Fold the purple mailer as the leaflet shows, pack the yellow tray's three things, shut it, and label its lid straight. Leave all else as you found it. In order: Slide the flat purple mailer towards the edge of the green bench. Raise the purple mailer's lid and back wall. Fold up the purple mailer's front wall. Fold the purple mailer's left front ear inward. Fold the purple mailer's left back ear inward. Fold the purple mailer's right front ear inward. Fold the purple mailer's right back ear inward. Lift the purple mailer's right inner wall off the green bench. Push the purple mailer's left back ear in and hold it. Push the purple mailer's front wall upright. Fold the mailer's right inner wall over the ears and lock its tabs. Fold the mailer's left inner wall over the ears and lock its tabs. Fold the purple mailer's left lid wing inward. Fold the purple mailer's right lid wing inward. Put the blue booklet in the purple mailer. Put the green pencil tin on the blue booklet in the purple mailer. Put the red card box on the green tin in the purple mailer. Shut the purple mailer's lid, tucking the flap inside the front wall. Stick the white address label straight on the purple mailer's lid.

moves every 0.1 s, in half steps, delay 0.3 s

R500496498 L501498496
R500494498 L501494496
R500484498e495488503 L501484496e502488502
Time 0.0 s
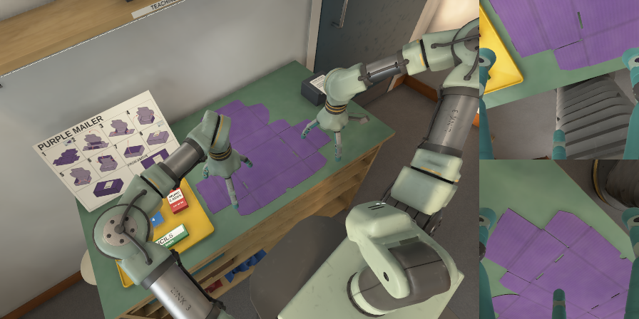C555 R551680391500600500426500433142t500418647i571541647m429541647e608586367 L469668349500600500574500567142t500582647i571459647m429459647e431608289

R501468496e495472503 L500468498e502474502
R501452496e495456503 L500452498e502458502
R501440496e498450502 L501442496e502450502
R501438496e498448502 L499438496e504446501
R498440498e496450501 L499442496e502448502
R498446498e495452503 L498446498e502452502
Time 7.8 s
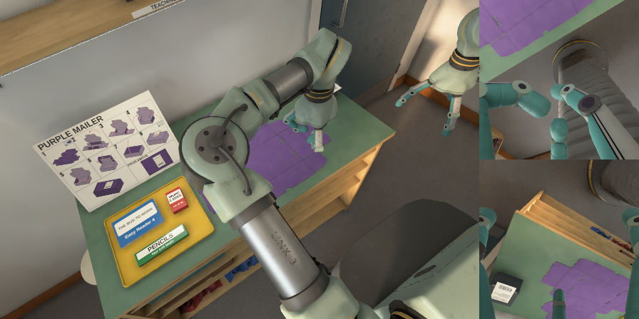C555 R615644382500600500415500447142t500418647i571541647m429541647e667550348 L527632355500600500585500553010t500499647i516491609m484491610e480572303

R469492530490518572500t500506500i491495500m509495500 L455536462478462411500
R461492539489518581500t500505500i490494500m510494500 L440534464479452402500
R455490542488516582500t500506500i490494500m510494500 L426528468481444403500
R448488541488514582500t500507500i490494500m510494500 L410518470481436406500
R444484540488514582500t500508500i490494500m510494500 L398514474484432409500
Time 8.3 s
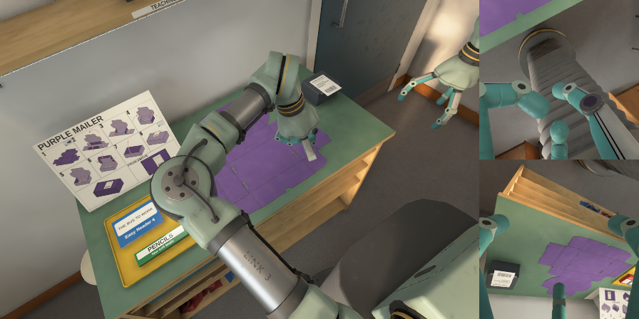C555 R611643385471596497415473454116t500433647i557533647m443533647e683565347 L524637350537593493571476566009t500500647i517491608m483491608e463589295

R441482541488512582500t500508500i490494500m510494500 L393516482488430410500
R438488546489512581500t500508500i490494500m510494500 L392524491492428412500
R441512560489518566500t500508500i490494500m510494500 L396544501495424414500
R439538575487524551500t500509500i489494500m511494500 L397554506496420420500
R426556584485528535500t500511500i489494500m511494500 L402542509494418430500
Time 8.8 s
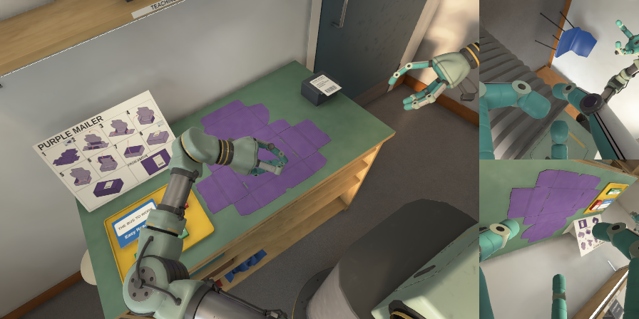C555 R598640396419559496445423468085t500444647i542524647m458524647e695606348 L506640345588545517505457590009t500500647i517491608m483491608e445623265

R412564579483526527500t500512500i489494500m511494500 L405512509491416440500
R395562569482522522500t500512500i489494500m511494500 L413476502486416447500
R382556556482518517500t500512500i489494500m511494500 L420456492483418449500
R373548541484512511500t500513500i489493500m511493500 L422448477481420448500
R369546528483508501500t500513500i490494500m510494500 L420460469478424448500
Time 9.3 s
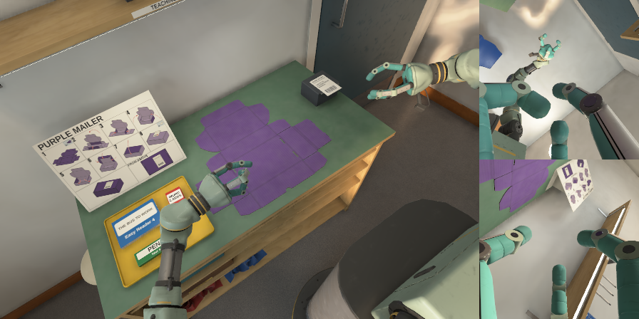C555 R582647412403523507476404483052t500459647i526515647m474515647e682643353 L483647348573497568433479571009t500500647i517491608m483491608e447646238

R372558519480506483500t500513499i494497499m506497499 L412492482475430449500
R380568514477506465500t500513500i496498499m504498499 L404530510474438451500
R393572520481510451500t500504499i493496497m507496497 L396574548472446454500
R404570529488514443500t500512493i480488488m520488488 L395606576468452456500
R423570536501516442500t500503499i498499499m502499499 L402626592464454459500
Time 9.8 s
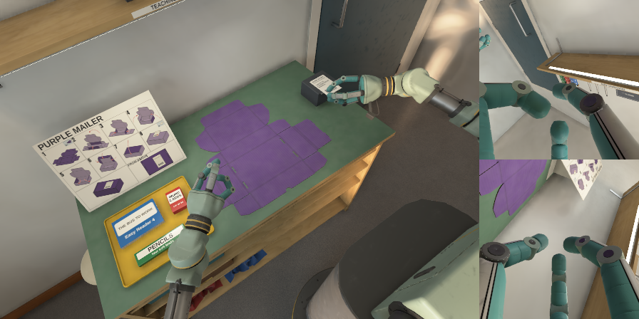C555 R554659422403519512481402499016t500479647i512507647m488507647e658656362 L463639345519492598404520520009t500500647i517491608m483491608e449645217

R441576538511516441500t500511495i488494492m512494492 L414638592460456463500
R459594536524512439500t500498503i504504503m496504503 L429646590451458465500e507510635
R470608533533506436500t500496502i502502502m498502502 L443650587443460467500
R480604535542502434500t500498501i500501500m500501500 L465648582432462469500
R487586539545500436500t500501501i502502501m498502501 L484638575425466472500
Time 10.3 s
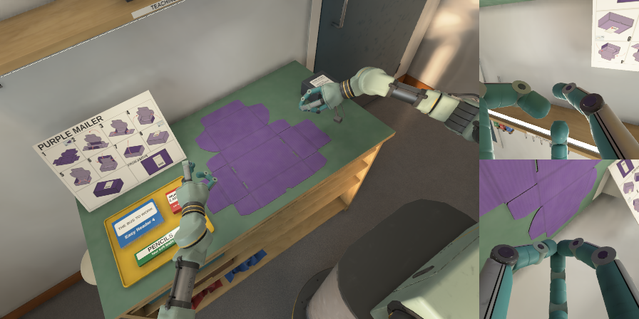C555 R533677429420556519444418509000t500490644i506502644m494502644e637647374 L439663361482517597417551476009t500500647i517491608m483491608e449650233

R493558538544500445500t500507498i493497496m507497496 L506606558428476476500
R496532533538500458500t500512494i485492490m515492490 L522570540439484481500
R500512519526500474500t500500501i502502501m498502501 L523534519461492487500
R500500507
Ri504503502m496503502
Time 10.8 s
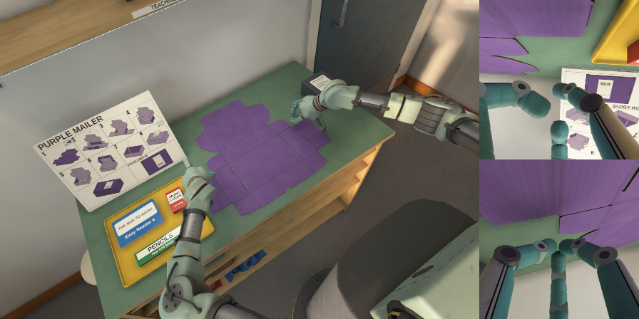C555 R529699438453578541412453491002t500490646i507504646m493504646e616646376 L430697378468565569442544431009t500500647i517491608m483491608e454646268

Rt500499500i502501501m498501501
hold
hold
hold
R503496495 L504496498
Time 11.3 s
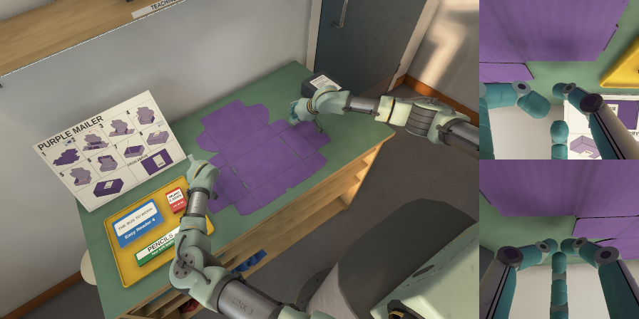C555 R529701441462578550408464486005t500489647i509505646m491505646e612646375 L433702380469577555447534423009t500500647i517491608m483491608e457643278

L505494496
hold
hold
L502496497
hold
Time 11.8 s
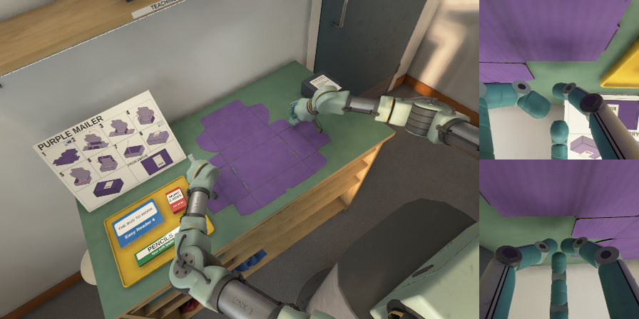C555 R529701441462578550408464486006t500489646i510505647m490505647e612646375 L433702380470577555447534423009t500500647i517491608m483491608e457643278

R502496497
R504502498501500498500 L504502498
R504512500504500498500 L504512498
R506522502505500496500 L506522499
R506526499 L505526496
R506520494 L507520493
R509512486 L509510486
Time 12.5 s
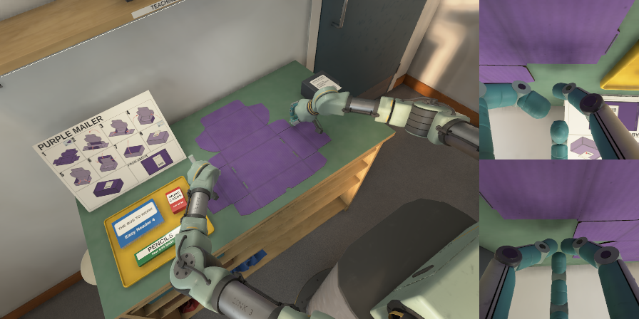C555 R529703441463578551407465486006t500489646i510505647m490505647e612647375 L434703380470577556447534423009t500500647i517491608m483491608e457643278

R513502480 L514502481
R518496476 L516498475
R518496471 L519496470
R520496468 L521496466
R526498459 L528498456
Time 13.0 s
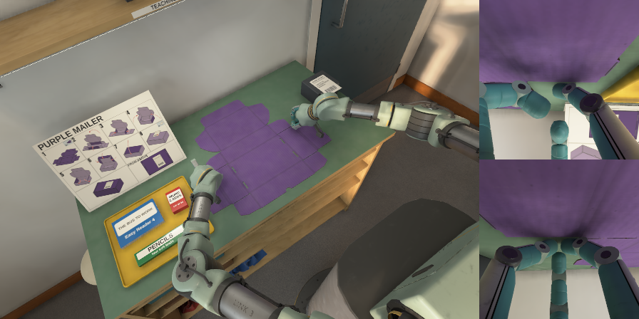C555 R531706439464578551407466485006t500489646i510505647m490505647e613649374 L435707378470577556447534423009t500500647i517491608m483491608e458646277

R533496448500498500500 L536498442
R539498437e556506497 L544496431500498500500
R541496431500498500500 L547496426t500501500
R541498431500498500500 L547496426500498500500
R541498431 L546498427498498499500
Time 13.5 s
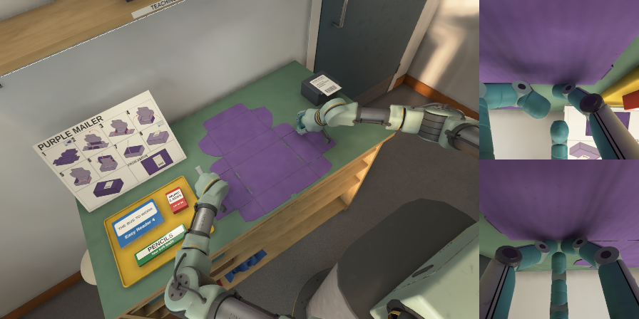C555 R536706431464578551407466485006t500489646i509506647m490505647e621651373 L441707369469577556447534423010t500499647i517491608m483491608e455648268

R542498434500498500500 L546498427e489504450
R542498434500498500500 L546498427500498500500e490502451
R538498439500496500500 L542498430500498500500
R531498446 L537498441
R523498460 L527498458
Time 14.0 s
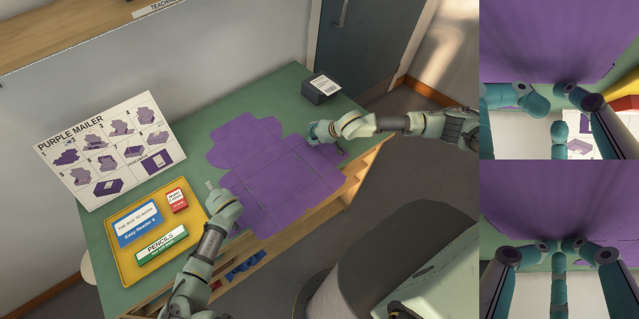C555 R544706417463578551407466484006t500489646i509506647m490505647e635653371 L450707354469578555448534422009t500500647i517491608m483491608e451650254

L514498478
R505498492
hold
L501498498
hold
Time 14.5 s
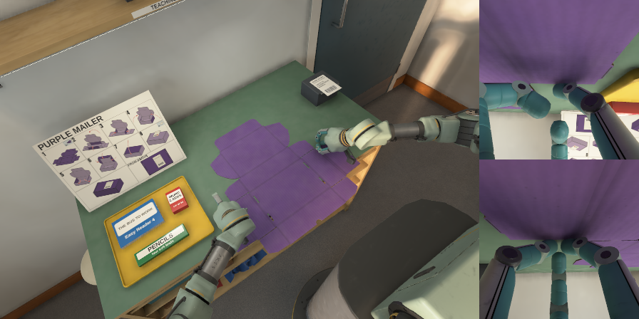C555 R551706407462577551408466482006t500489646i509505647m490505647e643654369 L457707343468577555449534421009t500500647i517491608m483491608e450650246

R501484498 L501490498
R499458497497502501500 L500476500
R495442478486508508500 L496460507502498497500
R491450435462518519500 L490452520506498490500
R491470395442526528500 L483458532513498480500
R491486372431532535500 L478474543516500470500
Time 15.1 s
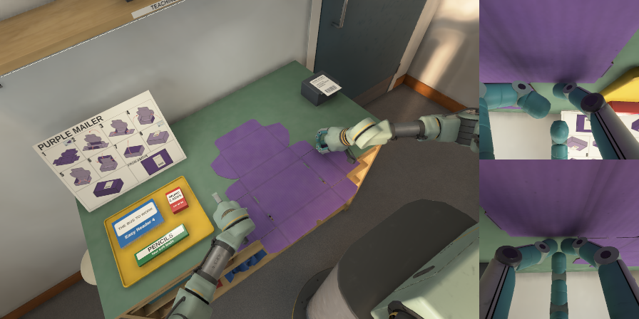C555 R551704407462578550408466482006t500489646i510505647m490505647e643653370 L457706343468578554449534421009t500500647i517491608m483491608e450650246

R493496365428534535500 L476490546521500463500
R491498364427534537500 L475496551523500463500
R493500365427534537500 L475500551523500463500
R493500365427534537500 L475502551523500463500
R493502365428534535500 L475502551523500463500
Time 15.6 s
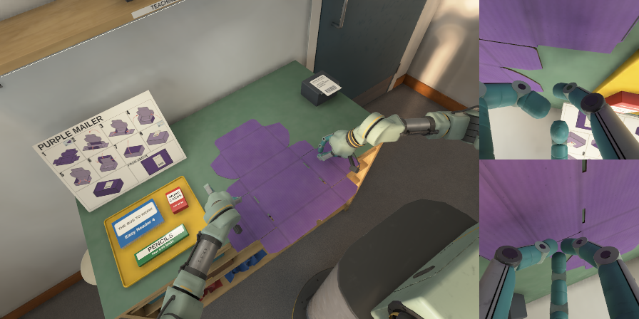C555 R548698385453584525416448517006t500489646i510505647m490505647e647653369 L454699350481577561456549424009t500500647i517491608m483491608e448646246

R493504365428534535500 L476502549523500463500
R495516381438530532500 L476500549522500464500
R497536415456522524500 L475502551522498464500
R498550454477512514500 L473500551522498464500
R500548481 L474502552523498463500
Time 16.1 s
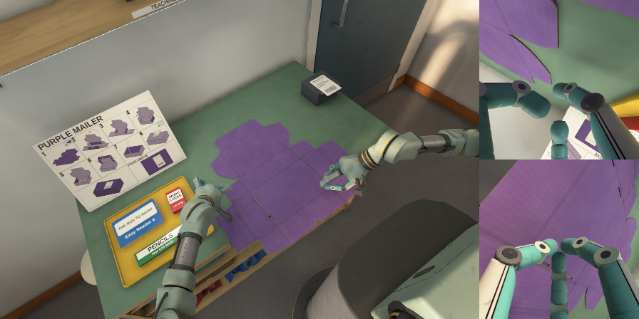C555 R546698358435576498439450562006t500489646i510505647m490505647e655662359 L449700361500569572472570434009t500500647i517491608m483491608e448646249

R502538494497500501500 L477502547521500466500
R502532497 L484502540518500471500
R502526497 L494500529513500480500
L507498526507500488500
L521496527
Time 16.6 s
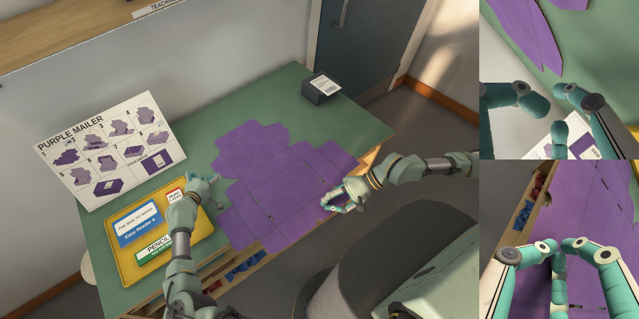C555 R545707343424564488455462581005t500489646i510505647m491506646e660670348 L443701374518552584497585448009t500500647i517491608m483491608e455653260

L531494536
R500488500 L536496541
R499466502m498499501 L533496537
R493446515501508503500 L523496527
R483438534502522508500m499500500 L513496513
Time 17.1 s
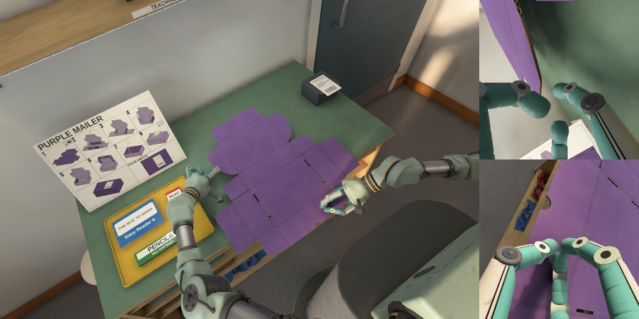C555 R545710343425565488454462580005t500489646i510505647m492506646e660671347 L444701381523545586506588453009t500500647i517491608m483491608e460657268

R474450552501540513500 Lt500499500
R466470566501552517500
R463488574503560518500
R462500580504564519500
R468512570503556518500m501500500
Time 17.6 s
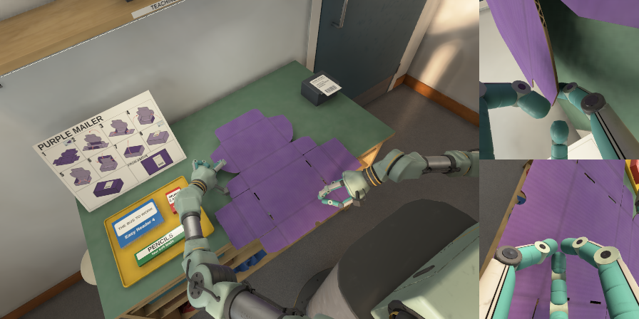C555 R542701349422562497465460585006t500489646i510505647m490505647e659671348 L449701387523545586505588453010t500501647i517491608m483491608e463657273

R479532548501540513500 Lt500499499
R490544524503522507500
R496542510
R499528502502504501500
Rm498500501
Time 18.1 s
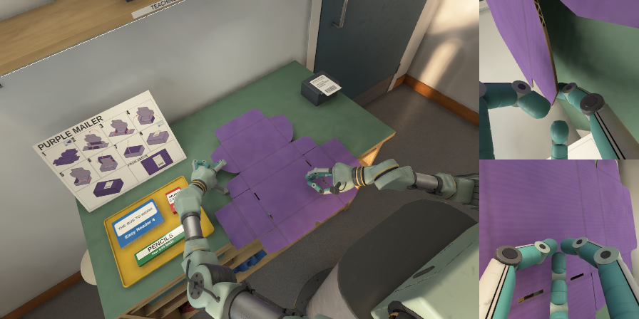C555 R535702365420551531508457590006t500489646i510505647m490505647e649686332 L449701387523545586505588453009t500500647i517491608m483491608e463657273

Rt500498501
Rt500497502
R503510502m496498501
hold
Rt500496503m496497501 L504496505
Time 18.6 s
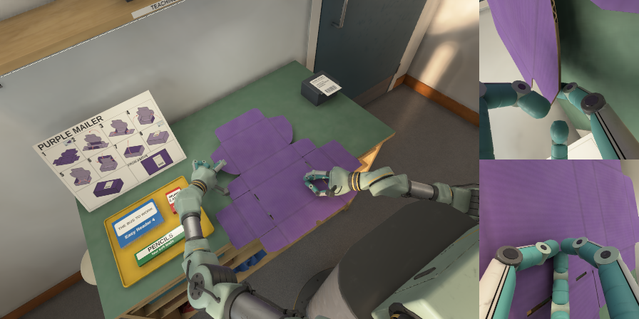C555 R534706366420549535513456589004t500491645i510505647m493507646e648689327 L449701387523545586505588453010t500501647i517491608m483491608e463657273

Rt500495503m495497501 L510494518502504501500t500498499
L517490530501508506500
Rt500494503 L521484534503514518500
Rm494497501 L521474530504518535500t500497499e501476529
Rt500493503m494497501 L514462516506524554500
Rt500492503m493497501 L507452504509530565500
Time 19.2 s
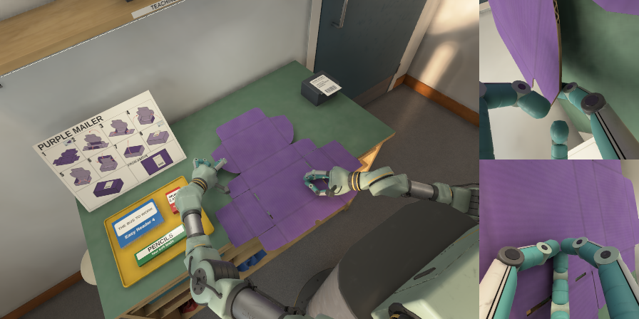C555 R534706366421549536513456589004t500492646i510505647m492507646e648689327 L449701389524544586505588453010t500501647i517491608m483491608e465656277

L503450495509534572500
Rt500491503 L507438488509538569500
Rm492497502 L517418473501544562500t500497498
Rt500490503 L528398456496550552500
Rt500490504m491497503 L538394439490550539500
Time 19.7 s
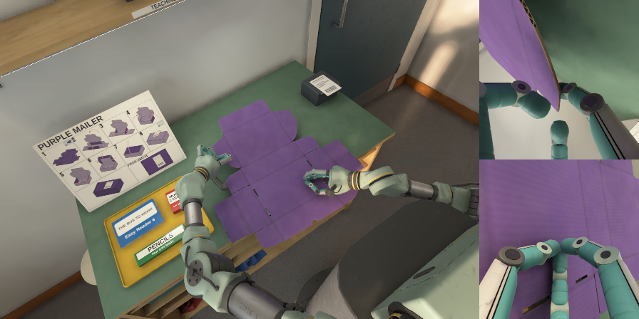C555 R534706367421549536513456589003t500492646i510505647m493506645e648689327 L452694393522550584461583461009t500500647i517491608m483491608e462651278

Rt500489504m490498503 L547404425489548529500e452430463
Rm489498504 L554414418489546521500
L559426410489542514500
Rt500489505m488498504 L563438403487538501500
Rt500488505 L568454396486534491500t500496497
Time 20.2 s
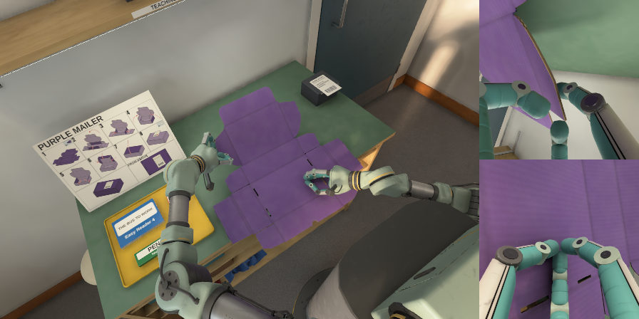C555 R534705367420548536513456589003t500491645i510505647m493505645e648689327 L458674383529561574422560481010t500501647i517491608m483491608e451638270

Rm487498505 L569470394486532489500
Rm486498505 L569488394486530489500
Rt500487505 L566502399486530491500t500496498
Rm486499504 L563516403486530496500
Rm487500504 L561528411484528499500
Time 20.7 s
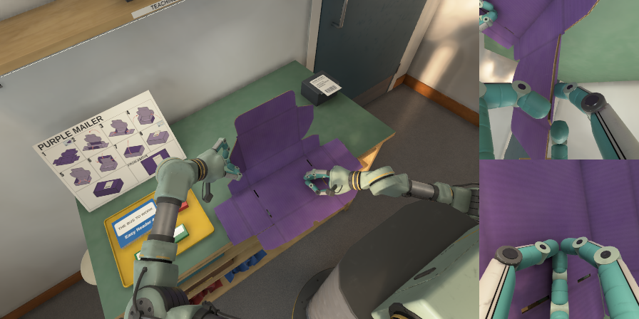C555 R534705367420549536513456589003t500491645i510505647m493505645e648689327 L471662363545567559418557498010t500501647i517491608m483491608e444629257

Rm487501504 L557538417481522500500
Rt500490504 L550544428478518501500t500499500e497500482
Rm486502504 L543544439479512503500e498498492
Rt500491504 L534540453481510504500t500500501
Rm486503504 L524532466486508503500t500501500
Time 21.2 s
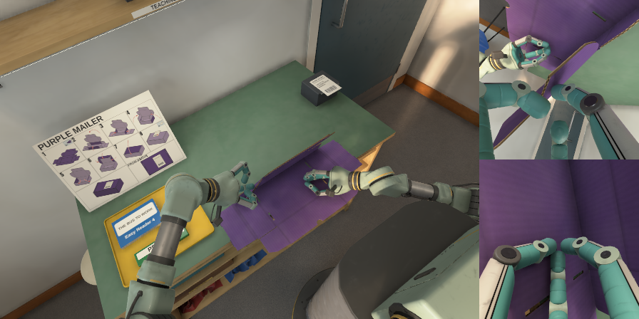C555 R534706367421549536513456589005t500488646i510505647m491503646e648689327 L486666339559571538421560509011t500498645i517491608m483491608e442629247

Lt500501500
Rt500491504m486503504 L507506493497502501500t500501500
Rm486503504 Lt500501501
Lt500502501
Rt500492504m486503504
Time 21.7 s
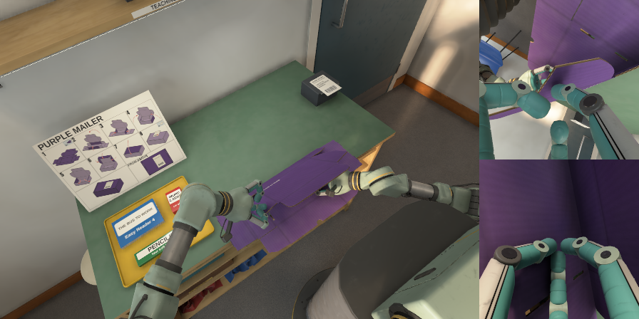C555 R534706366421549536513456589006t500488647i510505647m491504646e648689327 L493675329560576525420560508010t500498646i517491608m483491608e442630246

Rm486503504 Lt500502501
Rm486504504 Lt500502501
Rt500492503
Rm487503504 Lt500502501
L501500503
Rt500493503
Lt500501501
Rt500493502
hold
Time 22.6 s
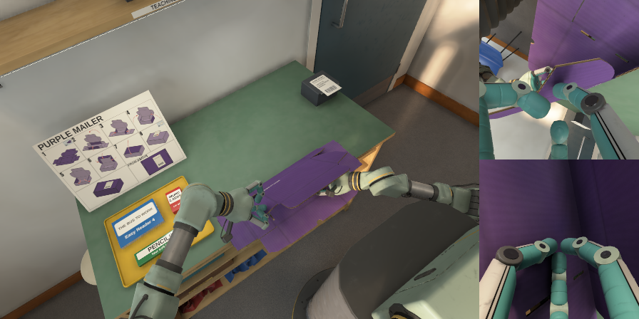C555 R534706366421549536513456589006t500489647i510505647m490506647e648689327 L493675329559577525420560508009t500500646i517491608m483491608e442630246

Rm488502504
L501496503
Rt500494502 L490478520508496498500
L473456542517490496500
L450438580524482496500
L429432609527474498500
Rt500495502 L416446634526468500500
Rm489501503 L410468644522464502500
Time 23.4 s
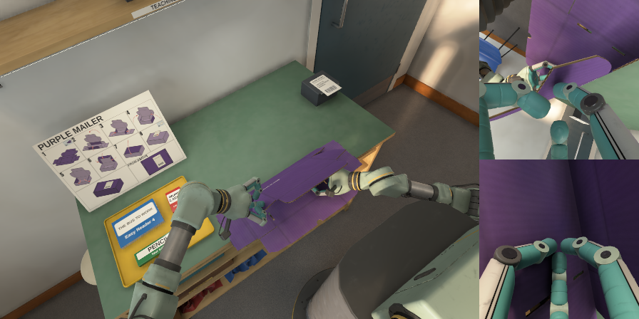C555 R534706366421549536513456589007t500488647i510505647m490506647e648689327 L492673331560575527420560508009t500501647i517491608m483491608e442629246

L415496638517466506500t500499500e522508578
L424516620514468509500
Rt500496502 L433520573511478509500t500499499
L435516525507486507500
L428508483
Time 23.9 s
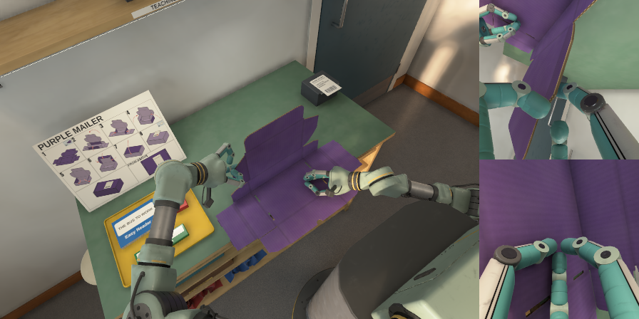C555 R534706366421549536513456589007t500488646i510505647m490506647e648689327 L472662360550567554420559501010t500501647i517491608m483491608e444630259

R503510499m489500504 L424506459499494502500
R503492499500494496500t500496502 L450510440484480499500
R500472500503488492500 L490516425466460498500
R494462501510470488500t500497502 L524520416451446495500
R490462501517454480500t500502499m495500501 L538520410447442495500
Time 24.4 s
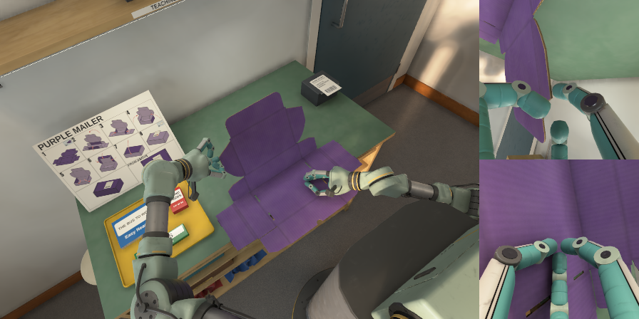C555 R534706366421549536513456589007t500489646i510505647m490506647e648689327 L456666367541567562417556495009t500500646i517491608m483491608e446631261

R488474500523440474500t500504498m507500497 L538520410445442494500
R488482500525436471500m510500496 L539524411446442492500
R487488501524436470500 L560530412448442493500
R486490500523436472500 L588540413450444492500
R484490499523436472500 L616546417454450495500
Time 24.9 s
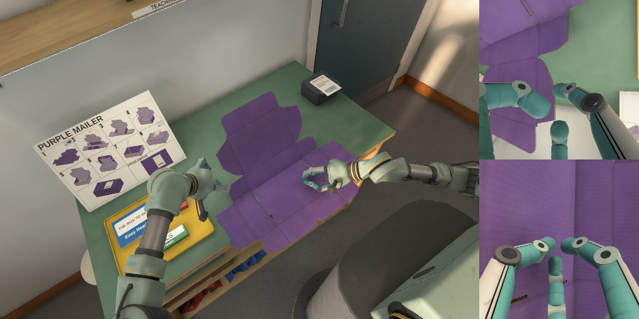C555 R532701366420555524492450586014t500486648i510505647m481506650e648679344 L457670350525582551427551454009t500500646i517491608m483491608e441622249

R484490499524434473500 L631550419457452494500e509488553
R484490499525434471500 L640552420458456495500e514494568
R482492498525434471500 L641556423463458495500e519504576
R481492497524436470500 L642562431487476506500
R481494497524436470500 L645568442513498517500
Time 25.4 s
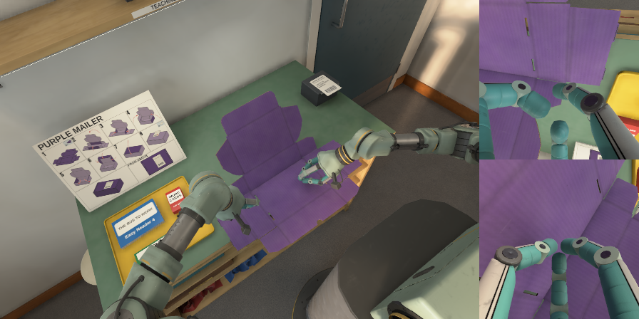C555 R528699366430571496439443555006t500489646i510505647m490506647e640661365 L476681329512597522461525412009t500500646i517491608m483491608e441617252

R478498498525436471500 L649572452537520528500
R475504498524438473500 L648574463550530529500
R472520506518452478500 L627588493546526522500
R474536512511470486500 L599600522532516513500
R482542510 L563582554516508508500
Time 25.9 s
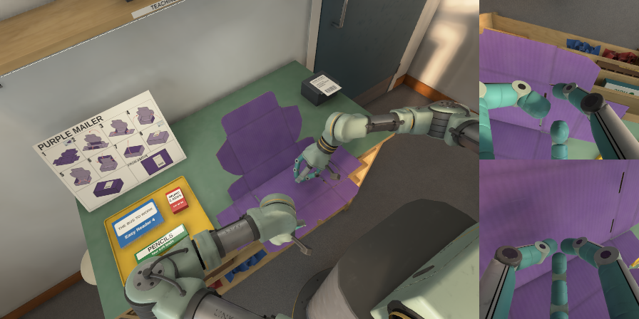C555 R525699366454587481411455506006t500489646i510505647m490506646e622648375 L507696315502598519470518406009t500500646i517491608m483491608e447625269

R492538505 L539546569
R500522500 L520512558
R503512499 L510500530
R501508498500500500500t500495503
Rt500494504
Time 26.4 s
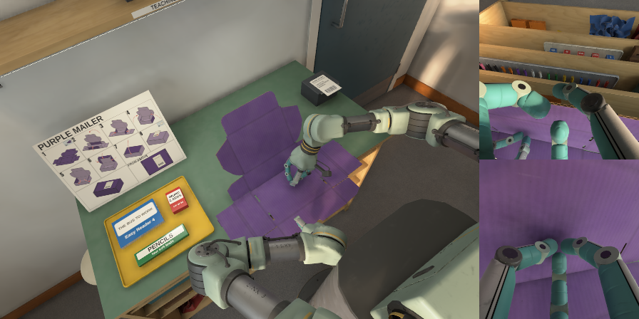C555 R520705367468593480408465481006t500489646i510505647m490506646e609647375 L527713319495592540456534417009t500500646i517491608m483491608e464649283

R499508497t500493504m501499500
Rt500492504
Rt500491505 L500498500
Rt500490505m500499500
Rt500489505 L498498499
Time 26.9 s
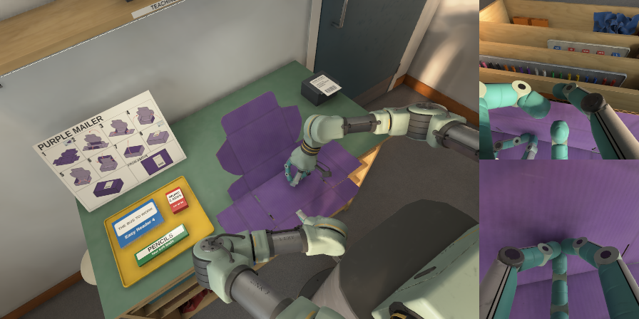C555 R520706368468593480409464481003t500494644i510505647m490506646e609648374 L529714325495591540455534417009t500500646i517491608m483491608e465648285

Rt500488505
Rt500487506
Rt500486506
Rt500486506
Rt500485506
Rt500485507 L500492500496502500500
Rt500484507 L500480500481506500500
Rt500484507 L500464504465512499500t500500501
